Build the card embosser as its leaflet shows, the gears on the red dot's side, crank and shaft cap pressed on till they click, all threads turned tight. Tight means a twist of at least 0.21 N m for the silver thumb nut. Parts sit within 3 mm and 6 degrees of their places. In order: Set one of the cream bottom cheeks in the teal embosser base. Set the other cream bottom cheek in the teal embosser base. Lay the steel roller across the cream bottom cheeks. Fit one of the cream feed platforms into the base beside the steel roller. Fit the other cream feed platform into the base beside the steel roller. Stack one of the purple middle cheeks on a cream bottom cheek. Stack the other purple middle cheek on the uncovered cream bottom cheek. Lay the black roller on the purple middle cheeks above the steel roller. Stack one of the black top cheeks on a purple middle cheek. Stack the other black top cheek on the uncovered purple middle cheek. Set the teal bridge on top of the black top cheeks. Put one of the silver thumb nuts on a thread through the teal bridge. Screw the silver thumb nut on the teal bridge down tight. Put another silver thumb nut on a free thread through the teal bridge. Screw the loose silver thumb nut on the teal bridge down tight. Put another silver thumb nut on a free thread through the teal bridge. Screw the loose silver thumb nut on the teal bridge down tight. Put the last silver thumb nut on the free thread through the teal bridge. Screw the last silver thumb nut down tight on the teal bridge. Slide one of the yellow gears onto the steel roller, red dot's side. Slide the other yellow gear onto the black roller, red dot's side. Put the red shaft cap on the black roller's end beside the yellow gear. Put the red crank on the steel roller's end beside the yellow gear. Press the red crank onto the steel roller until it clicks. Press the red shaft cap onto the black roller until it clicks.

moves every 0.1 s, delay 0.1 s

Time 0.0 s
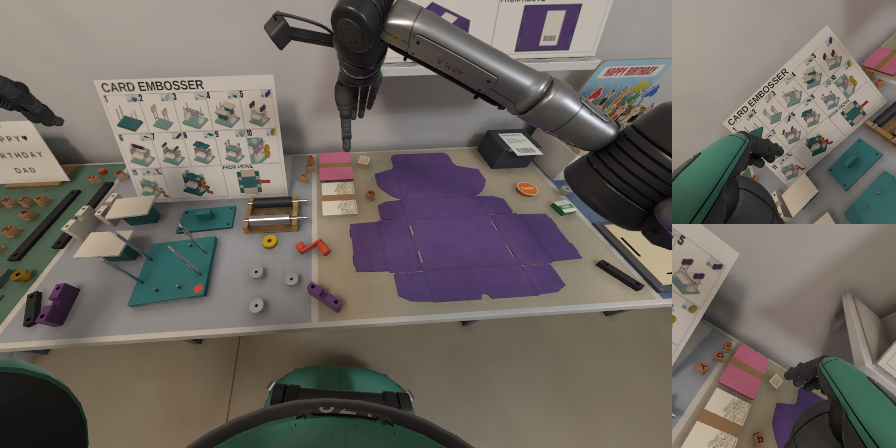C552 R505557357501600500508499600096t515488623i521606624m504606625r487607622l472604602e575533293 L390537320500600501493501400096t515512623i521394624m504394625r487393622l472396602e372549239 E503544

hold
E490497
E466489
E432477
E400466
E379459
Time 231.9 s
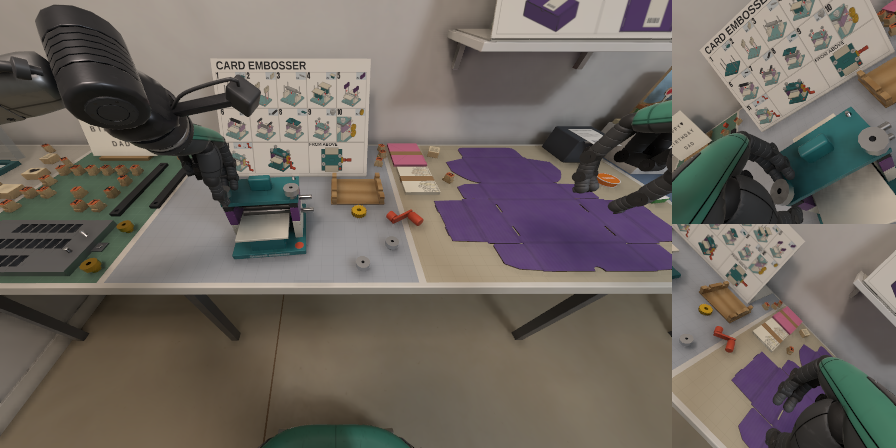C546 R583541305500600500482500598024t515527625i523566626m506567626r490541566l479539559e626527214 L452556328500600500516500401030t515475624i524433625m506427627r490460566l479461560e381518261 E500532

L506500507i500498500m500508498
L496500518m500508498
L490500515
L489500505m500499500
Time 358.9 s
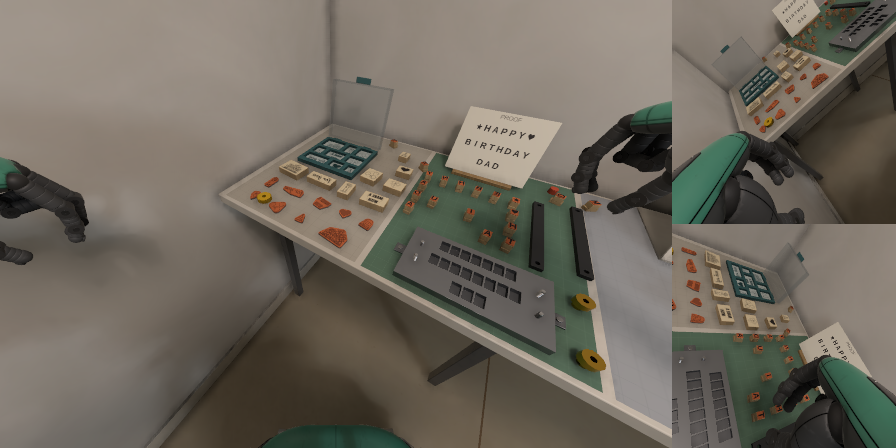C546 R583541305501600500482500598024t515527625i523566626m506567626r490541566l479539559e626527214 L410549294501600499434500425033t516477624i523429626m506430625r490460566l479461560e371542209 E500532

hold
hold
hold
hold
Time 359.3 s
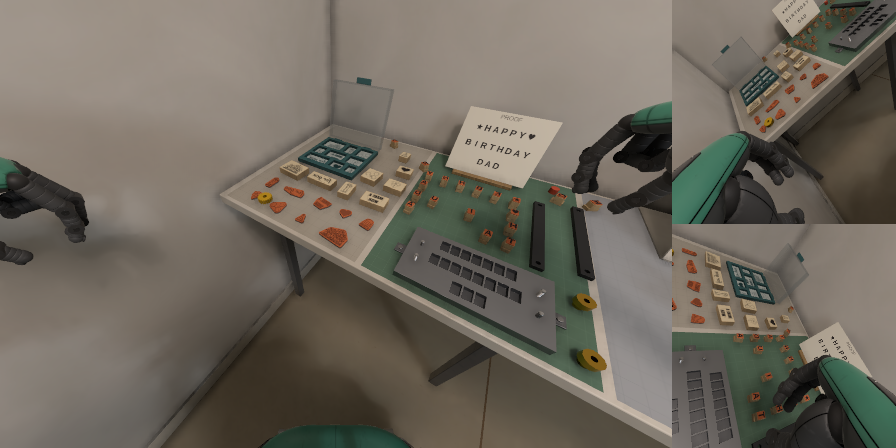C546 R583541305500600500482500598024t515527625i523566626m506567626r490541566l479539559e625527214 L410549294500600499434499425033t516477624i523429626m506430625r490460566l479461560e370542210 E500532

hold
hold
hold
Rt500499500i500502501m500499499
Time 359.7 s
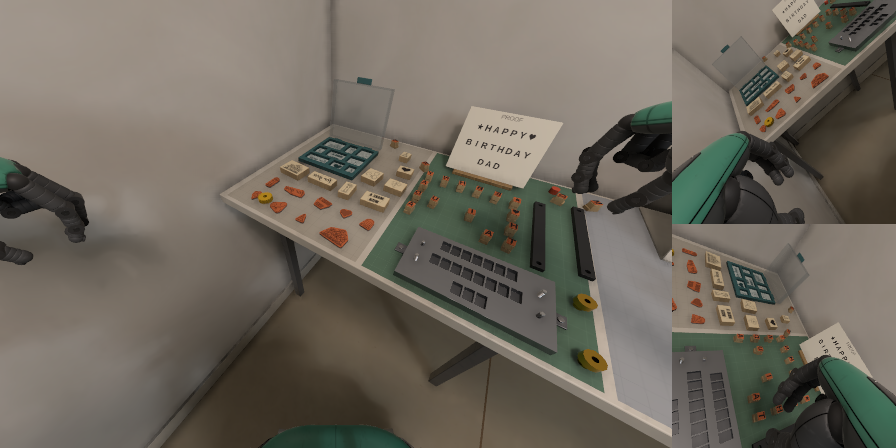C546 R583541305500600500482500598024t515527625i523566626m506567626r490541566l479539559e625527214 L410549294500600499434500425033t516477624i523429626m506430625r490460566l479461560e371542209 E500532

Rt500491501i499512502m499491493
Rt500477502i496526502m499479476
Rt500467499i494533498m500478459
Rt500470497i494527496m501488460
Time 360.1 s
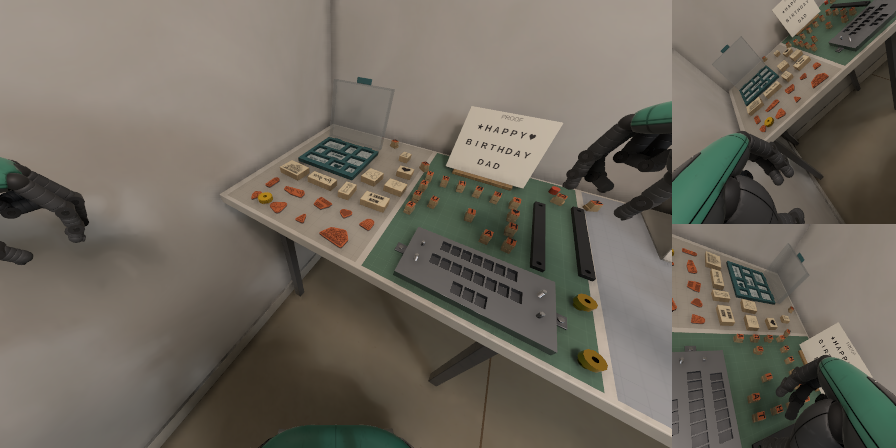C546 R583541305500600500482500598040t515512627i521585629m505550610r490541566l479539559e625527214 L410549294500600499434499425033t516477624i523429626m506430625r490460566l479461560e371542209 E500532

Ri495515496m501497477
Rm500499492
Rm500500495
Rm500501496
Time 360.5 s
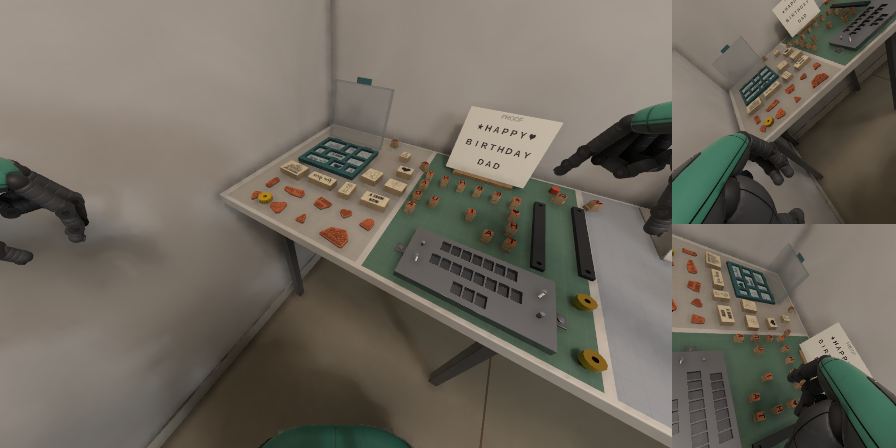C546 R583541305500600500482500598070t515489623i515606624m506542578r490541566l479539559e625527214 L410549294500600499434499425033t516477624i523429626m506430625r490460566l479461560e371542209 E500532

R493501503t501509501i500495502
R482503508499501501500t501515501i500489502
R468505515t500514501i500485502
R458507520498502501500t500512500i500487500
